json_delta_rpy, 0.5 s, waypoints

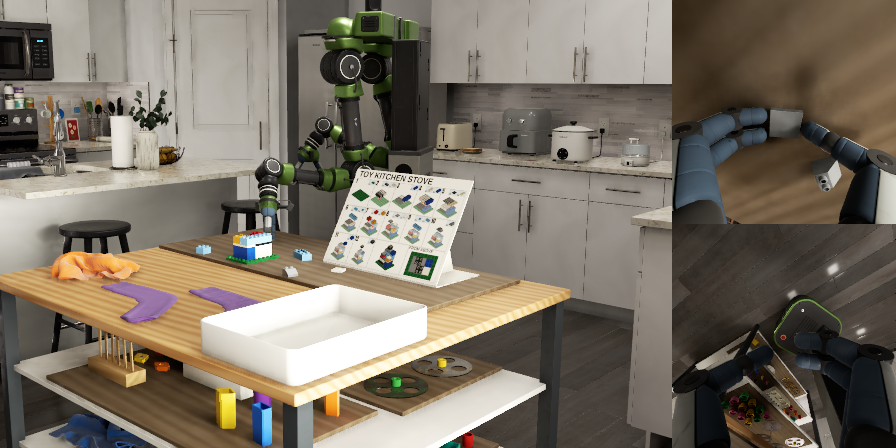R 346 -175 995, 0 0 -100, -79 -62 0, 21, tips 0 -19 129, 12 18 131, -12 18 131. L 248 491 884, 0 0 -100, -34 94 0, 34, tips 0 26 130, 12 -25 131, -12 -24 130. Base. Camera -762 2923 1410, 30 -94 -18, -95 -30 0

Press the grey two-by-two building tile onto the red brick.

{"right": {"position": {"x": -0.1, "y": -0.1, "z": 0.0}, "rotation": {"roll": 0.0, "pitch": 0.1, "yaw": 0.0}, "thumb": {"thumb_x": 0.0, "thumb_y": 0.4, "thumb_z": -0.5}, "index": {"index_x": 0.0, "index_y": -1.1, "index_z": -0.9}, "middle": {"middle_x": 0.0, "middle_y": -0.4, "middle_z": 0.0}}, "left": {"position": {"x": -0.1, "y": 0.0, "z": -0.6}, "rotation": {"roll": 0.3, "pitch": -0.3, "yaw": 0.1}, "grip": 0.20, "thumb": {"thumb_x": 0.0, "thumb_y": -5.0, "thumb_z": 0.0}, "index": {"index_x": 0.0, "index_y": 5.0, "index_z": 0.0}, "middle": {"middle_x": 0.0, "middle_y": 3.6, "middle_z": 0.6}}, "base": {"forward": -0.5, "left": 0.1, "turn_left": 0.0}}
